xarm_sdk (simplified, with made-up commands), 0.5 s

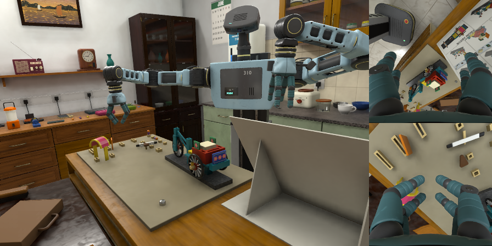R 409 -503 172, 0 2 -100, -53 85 1, 17, tips 19 -17 131, 19 16 131, -19 16 131, -19 -17 131. L 415 207 281, 3 -8 -100, 95 30 0, 112, tips 19 66 131, 19 -66 131, -19 -66 131, -19 66 131. Base. Camera 1230 300 404, -85 -47 -23, -47 88 -6
right.set_servo_cartesian([408.8, -502.9, 172.4, 179.2, 0.5, -148.1])
right.set_gripper_position(132)
right.move_thumb(18.6, -17.1, 130.8)
right.move_index(18.6, 16.5, 131.2)
right.move_middle(-18.6, 16.5, 131.2)
right.move_ring(-18.6, -16.7, 131.0)
left.set_servo_cartesian([414.8, 206.9, 280.8, 180.0, 4.9, 107.5])
left.set_gripper_position(850)
left.move_thumb(18.6, 65.9, 130.9)
left.move_index(18.6, -65.8, 131.3)
left.move_middle(-18.6, -66.1, 130.9)
left.move_ring(-18.6, 66.3, 131.3)
base.move(0.0, 0.0, 0.0)

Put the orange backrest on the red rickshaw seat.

right.set_servo_cartesian([390.7, -593.6, 105.5, 180.0, 0.2, -134.5])
right.set_gripper_position(136)
right.move_thumb(18.6, -17.3, 130.9)
right.move_index(18.6, 16.8, 131.3)
right.move_middle(-18.6, 16.9, 131.3)
right.move_ring(-18.6, -17.0, 131.1)
left.set_servo_cartesian([414.9, 206.8, 280.8, 179.9, 4.9, 107.5])
left.move_thumb(18.6, 66.0, 130.8)
left.move_index(18.6, -65.9, 131.2)
left.move_middle(-18.6, -66.2, 130.7)
left.move_ring(-18.6, 66.4, 131.3)
